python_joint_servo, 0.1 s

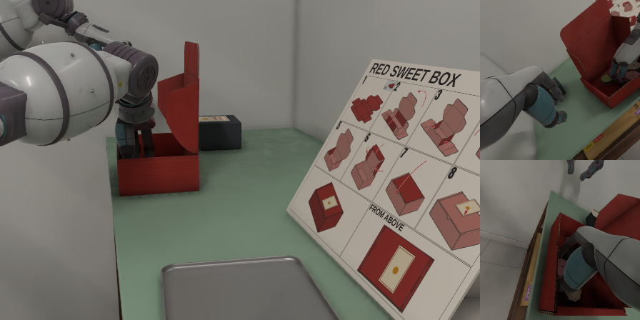R joints 52 12 -52 81 54 -65 -29, 667 138 23, -1 0 -100, 29 96 0, 54, tips 21 20 153, 30 94 154, 6 96 154. L joints 19 40 4 112 45 -68 -1, 649 409 173, 16 -3 -99, -96 22 -17, 24, tips 21 -36 153, 30 -80 154, 5 -80 154. Torso joints 538. Base. Camera 616 -917 318, 25 94 -25, 97 -25 0
right.servo_j([0.908, 0.216, -0.901, 1.419, 0.944, -1.139, -0.498])
right.gripper.move(0.054)
right.move_thumb(0.021, 0.020, 0.153)
right.move_index(0.030, 0.094, 0.154)
right.move_middle(0.006, 0.096, 0.154)
left.servo_j([0.329, 0.701, 0.079, 1.955, 0.780, -1.188, -0.015])
left.gripper.move(0.024)
left.move_thumb(0.021, -0.036, 0.153)
left.move_index(0.030, -0.080, 0.154)
left.move_middle(0.005, -0.080, 0.154)
torso.move(0.538)
base.move(0.000, 0.000, 0.000)

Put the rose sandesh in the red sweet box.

right.servo_j([0.923, 0.224, -0.894, 1.460, 0.945, -1.175, -0.467])
right.gripper.move(0.057)
right.move_thumb(0.021, 0.019, 0.153)
right.move_index(0.030, 0.096, 0.155)
left.servo_j([0.329, 0.701, 0.079, 1.957, 0.780, -1.188, -0.014])
left.move_index(0.030, -0.079, 0.154)
